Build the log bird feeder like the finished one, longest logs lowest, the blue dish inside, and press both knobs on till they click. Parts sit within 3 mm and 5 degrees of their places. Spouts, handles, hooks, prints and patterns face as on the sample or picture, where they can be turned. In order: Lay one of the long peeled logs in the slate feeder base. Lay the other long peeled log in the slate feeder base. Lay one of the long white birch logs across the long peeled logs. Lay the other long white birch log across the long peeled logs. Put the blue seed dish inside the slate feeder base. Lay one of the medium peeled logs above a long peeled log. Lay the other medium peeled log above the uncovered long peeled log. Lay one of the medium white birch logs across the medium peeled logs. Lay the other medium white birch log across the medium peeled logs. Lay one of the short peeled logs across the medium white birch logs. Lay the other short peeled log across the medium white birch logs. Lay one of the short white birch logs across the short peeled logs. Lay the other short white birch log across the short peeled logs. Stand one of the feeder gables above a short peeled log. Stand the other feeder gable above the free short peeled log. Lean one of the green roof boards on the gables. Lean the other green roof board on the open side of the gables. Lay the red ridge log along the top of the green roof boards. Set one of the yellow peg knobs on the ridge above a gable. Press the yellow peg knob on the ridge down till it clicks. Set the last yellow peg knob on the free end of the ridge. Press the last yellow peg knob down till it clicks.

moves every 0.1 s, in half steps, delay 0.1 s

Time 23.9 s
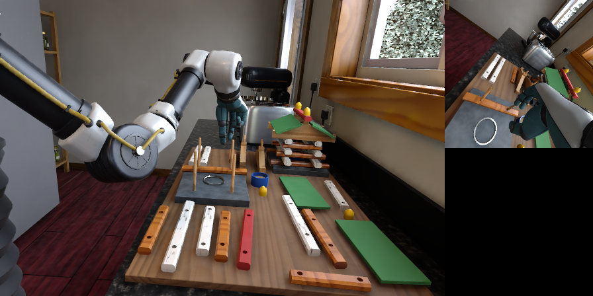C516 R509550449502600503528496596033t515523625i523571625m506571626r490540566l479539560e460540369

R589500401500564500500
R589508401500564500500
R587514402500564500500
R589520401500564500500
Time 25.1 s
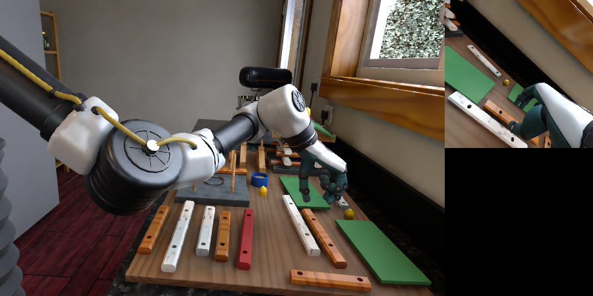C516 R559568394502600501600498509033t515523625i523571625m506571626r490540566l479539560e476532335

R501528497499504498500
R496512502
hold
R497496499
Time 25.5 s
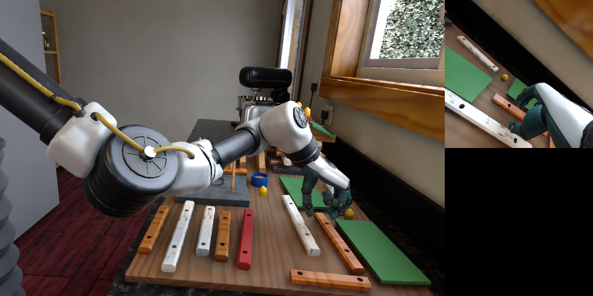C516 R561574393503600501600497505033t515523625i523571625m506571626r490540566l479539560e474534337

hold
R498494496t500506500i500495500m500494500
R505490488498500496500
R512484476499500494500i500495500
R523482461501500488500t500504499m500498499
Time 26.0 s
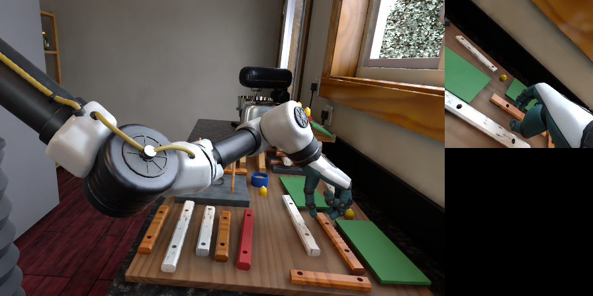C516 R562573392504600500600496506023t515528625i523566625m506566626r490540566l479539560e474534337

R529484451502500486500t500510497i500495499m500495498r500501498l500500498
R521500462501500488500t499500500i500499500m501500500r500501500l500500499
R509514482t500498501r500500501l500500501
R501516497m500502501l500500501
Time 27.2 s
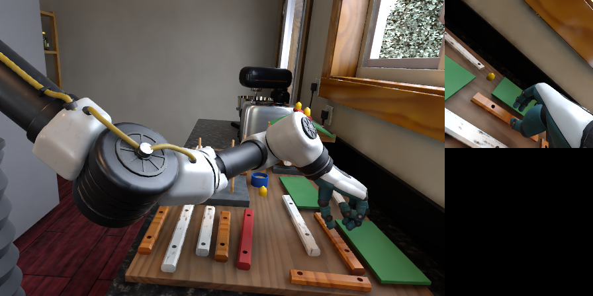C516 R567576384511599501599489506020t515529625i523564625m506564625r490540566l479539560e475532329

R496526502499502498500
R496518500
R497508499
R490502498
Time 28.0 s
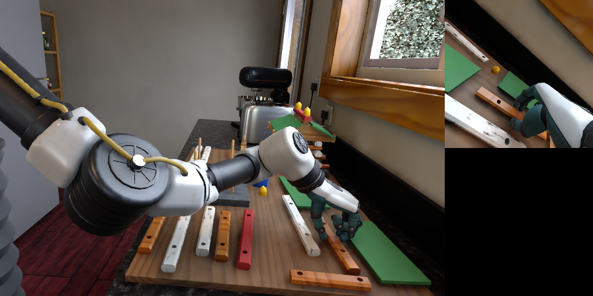C516 R564582384512599500599488505022t515528625i524565626m506565626r490540566l479539560e472536329

Rm501499500
Rt500502499i500498499
Ri500498499m500498499
Rt500503499m500498499
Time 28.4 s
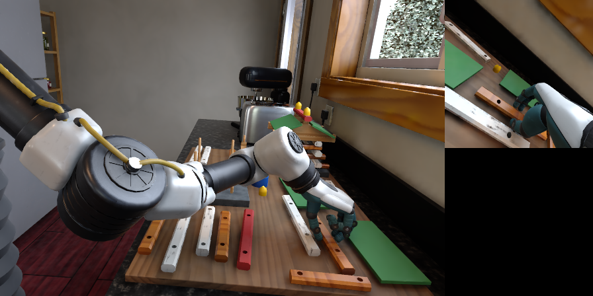C516 R563582384512599500599488505022t515528625i524565625m507565626r490540566l479539560e472536327

R498486501t500496500i500505500m500505500
R499470503501500502500t500495500i499507500m500507500
R501452511501500506500
R503442523500498513500i500502500m500502500
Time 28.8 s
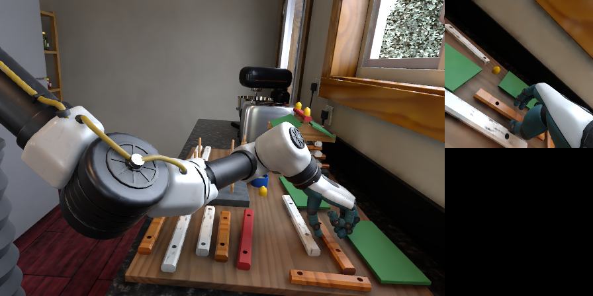C516 R563579384511599500599489505030t515524624i524570625m507570625r490540566l479539560e473535327

R502452526498500514500
R500482518498500510500
R497506508498500505500
hold
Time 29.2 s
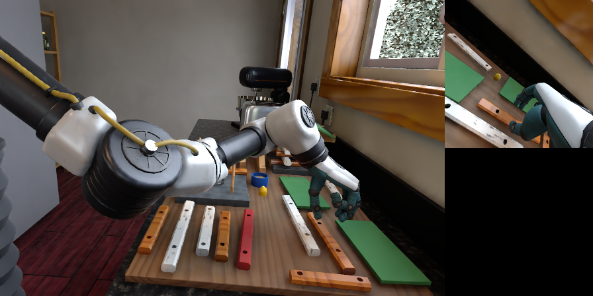C516 R563573388503600500600497505033t515523624i524571625m507571625r490540566l479539560e476532333

R498498501
hold
hold
R495510498
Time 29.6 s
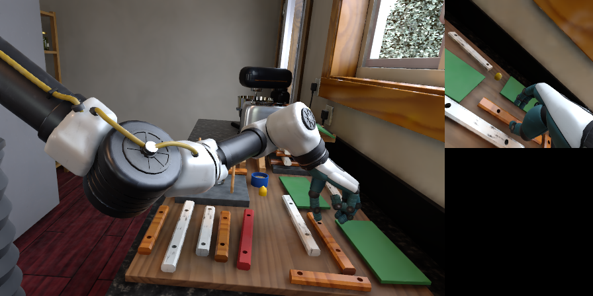C516 R563574389503600500600497505033t515523624i524570625m507571625r490540566l479539560e475532334

R493524499
R495534498
R497532499
R497530499
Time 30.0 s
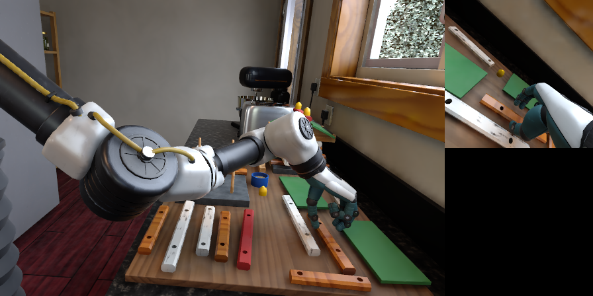C516 R563579388503600500600497505033t515523624i524570625m507571625r490540566l479539560e474534335

R496524500
R496512500
hold
hold
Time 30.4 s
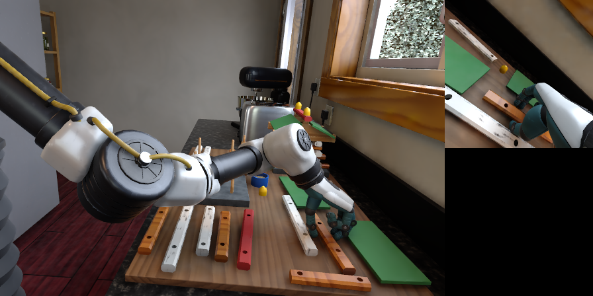C516 R563583388503600500600497505033t515523624i524570625m507571625r490540566l479539560e473536336

Rt500505500i500496500m500495500
hold
Rt500505500i500496500m500495500
Rt500505500i500496500m500495500
Rt500504500i500496500m500495500
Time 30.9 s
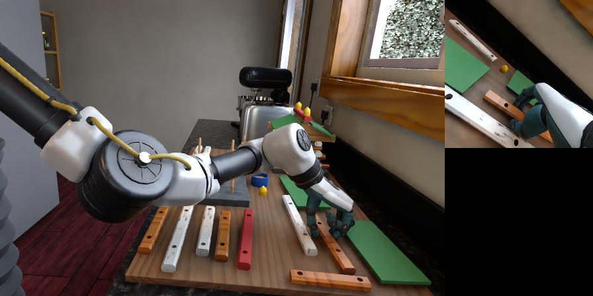C516 R563583388503600500600497505024t515527624i524567625m507566625r490540566l479539560e473536336

Rt500502500i500496500m500499500
Ri499500500m499498499
Rt501510497i499497499m499495498r500500499l500500499
Rt502519494i499493497m499491496r500500497l501500497
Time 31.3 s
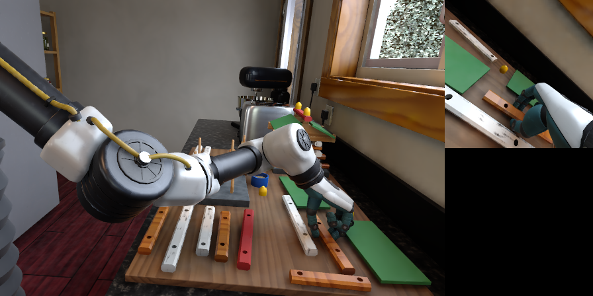C516 R563583388503600500600497505022t515527625i524564626m507564626r490540566l479539560e473536337

Rt503524492i499489497m499488495
R498494501t502523492r500500497
R498482501r500500497l501500497
R498464501502498499500r500500497
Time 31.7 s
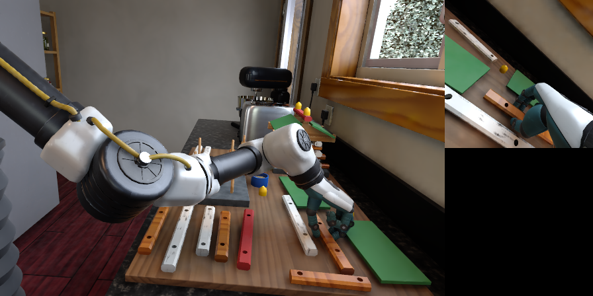C516 R563583388503600500600497505019t515530624i524564625m506563625r490540563l479539557e473536337

R492444502502496499500r500500497
R481432507500490500500i498489496r500500497l500500498
R461418520500476500500
R440414533500462500500
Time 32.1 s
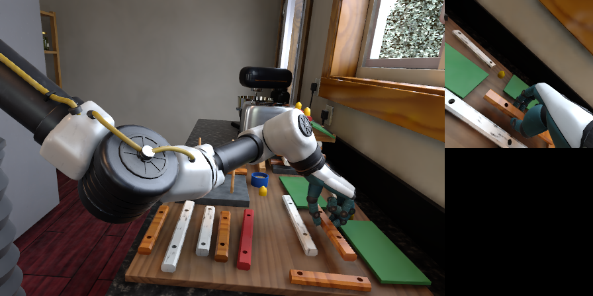C516 R562575389503600500600497508019t515530624i524564625m506563625r490540560l479539554e475533332

R418414546500448500500r500501498l500501498
R404420554498440501500
R398430559499434503500
R394438561501432502500t501522493r499501499l500501499
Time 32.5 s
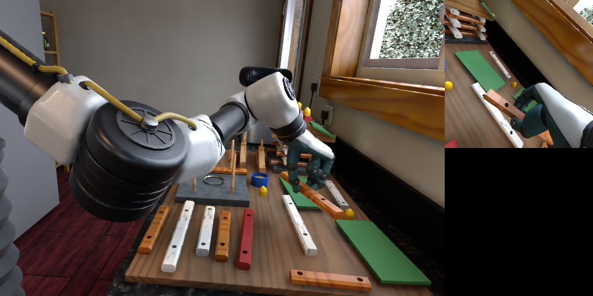C516 R548559397503600501592497539019t515530624i523563625m505563625r491540558l479540552e480523319

R394448561501432502500
R395454563501432502500
R396460564501432502500i499490497r500502499l500501500
R398464563500434500500
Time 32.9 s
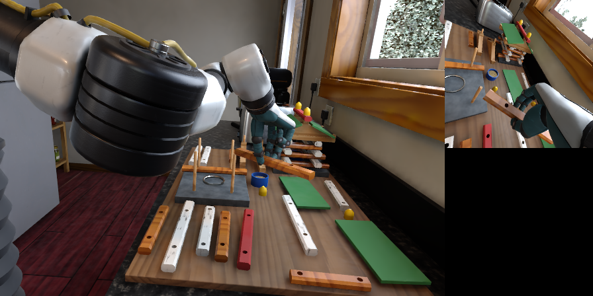C516 R527549409502600502565497576019t514530624i523563625m505563625r490541557l478541551e484509313

R396472564500432500500
R399482561500434500500
R409498555501440502500
R424512545500452500500
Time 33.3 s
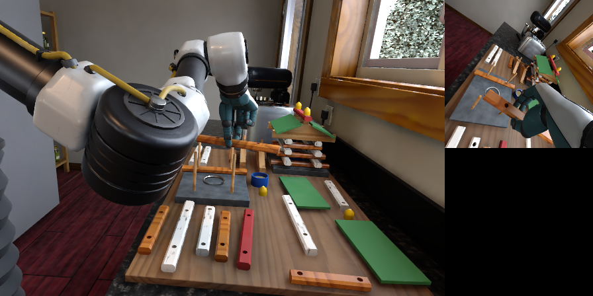C516 R507544421501600502525497597019t514530624i523563625m505563625r490543556l478542551e481522323

R454526528500470500500
R476528515500486500500
R492520502
R497506499
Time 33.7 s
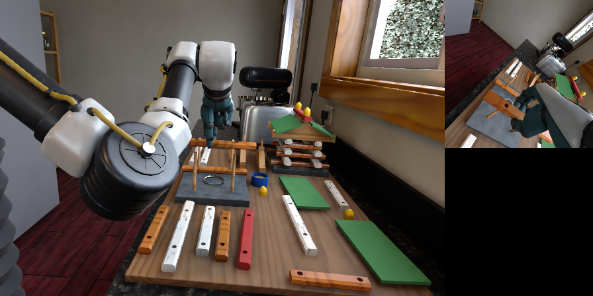C516 R496548428501600502501497600019t514530624i523563625m505563625r490543556l478542551e475533333

hold
hold
hold
hold
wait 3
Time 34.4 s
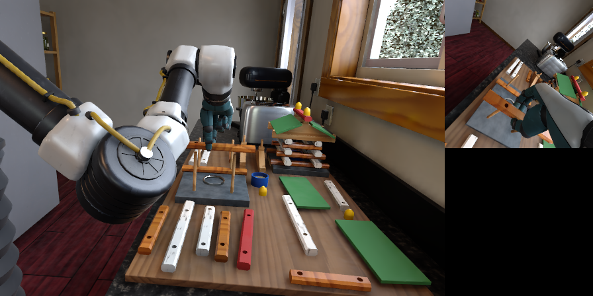C516 R496549427501600503501497600019t514530624i523563625m505563625r490543556l478542551e474534333

Rm500489496l501498502
R496498502
Rt501522492
Rl501499502
Rm500488495l501499501
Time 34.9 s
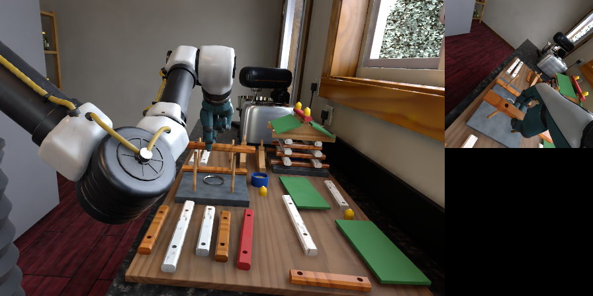C516 R496549428501600503501497600019t514530624i524563625m506563626r490543556l479540553e474534333

Rl501499501
hold
hold
hold
R497500499503500496500
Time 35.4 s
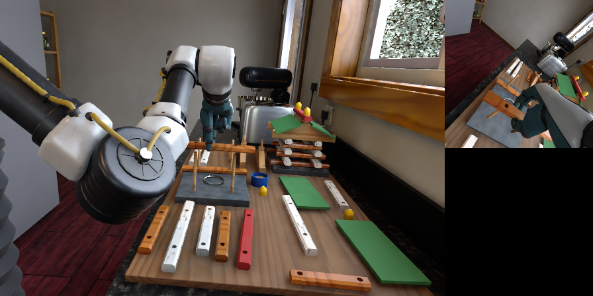C516 R496549428501600503501497600019t514530624i524563625m507564626r490543556l479539554e474534333

R496502500504502495500
R497506499
R498506501
R498510501
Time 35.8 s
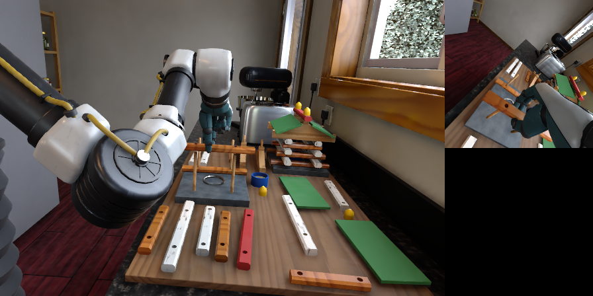C516 R496551427502600505502495600019t514530624i524563625m507564626r490543556l479539554e473535332

R496510502
hold
hold
R498498501
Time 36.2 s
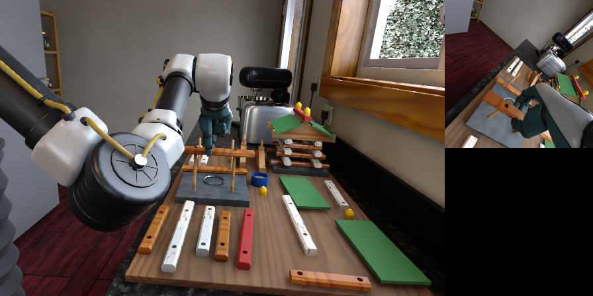C516 R496553428502600504502495600019t514530624i524563625m507564626r490543556l479539554e472536332

hold
hold
R497510499
R497526499
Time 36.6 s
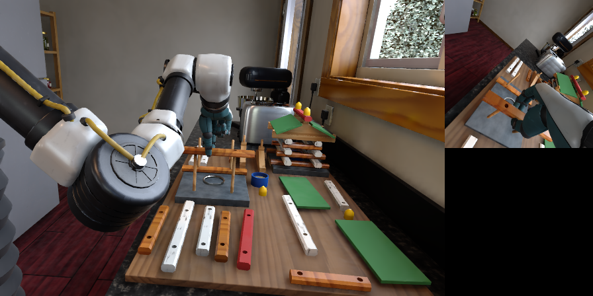C516 R496553428502600505502495600019t514530624i524563625m507564626r490543556l479539554e472536332

R497546499
R498558501
R496566502
R496568502
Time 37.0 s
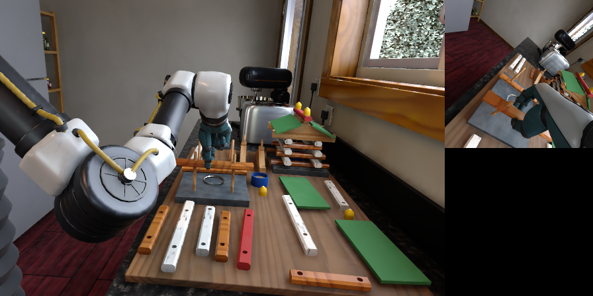C516 R496563428502600504502495600019t514530624i524563625m507564626r490543556l479539554e469540331

R497564499
R497556499
R497542499
R498528501
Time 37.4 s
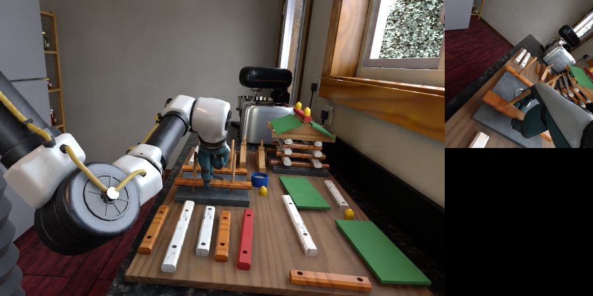C516 R496576428502600504502496600019t514530624i524563625m507564626r490543556l479539554e463545332

R498512501
hold
hold
Rt501511497i499495499m500494498
Rt500499500i500499500m500499500
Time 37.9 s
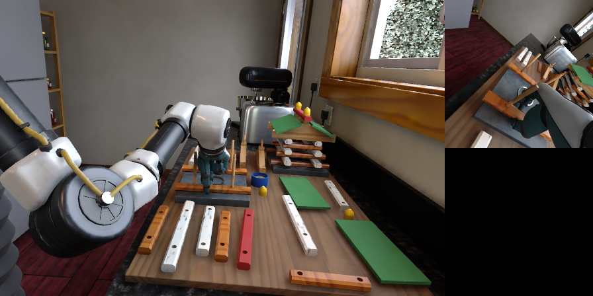C516 R496578428502600505502495600018t514530624i524563625m507564626r490543556l479539554e461547332

Rt500498500i500502500m500502500
Rt500496500i500504500m500504500
Rt500494500i500506500m500507499r500499502l500500502
Rt501493500i500506500r500498504
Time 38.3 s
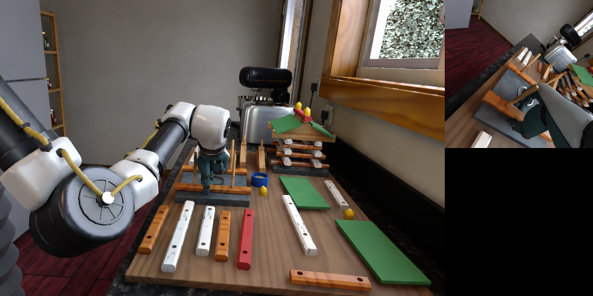C516 R496578428502600505502495600023t514528624i524566625m507566626r490543556l479539554e461547332

Rt501493501i500503500m500503500r500499503l500501504
Rt502494501r500499506l500500503
R497490499t502494501m500499500l500500503
R497476499r500499505
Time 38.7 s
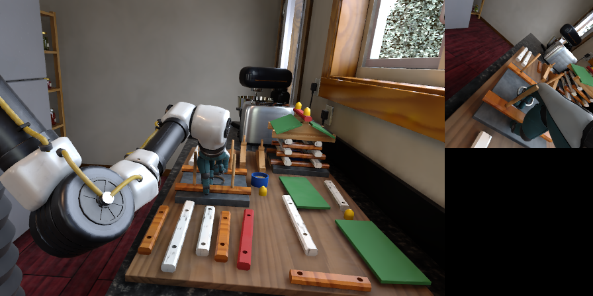C516 R496578428502600504502495600032t514524624i524571625m507571626r490541561l479539557e461547332

R498458501t501498501r500500502l500500502
R498442501t500502500r500500502
R496432502t499503500r500500501
R497428499500502500500
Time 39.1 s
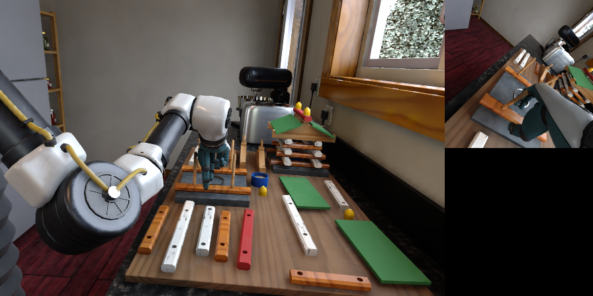C516 R496572428502600504502495600036t516520625i524571625m507571625r490541565l478539560e464544331

R495436489500512500500t499502500
R491448473502528499500
R486466460502542499500
R483480450502552499500
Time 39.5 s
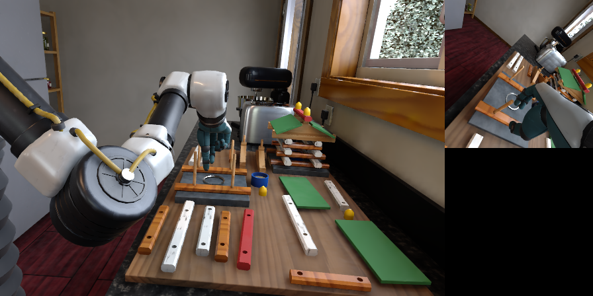C516 R496560425503600505510495599033t515523625i524571625m507571625r490540566l478539560e469539327

R482492446502556499500
R483500444502560499500
R483506444502562499500
R483510444503564501500
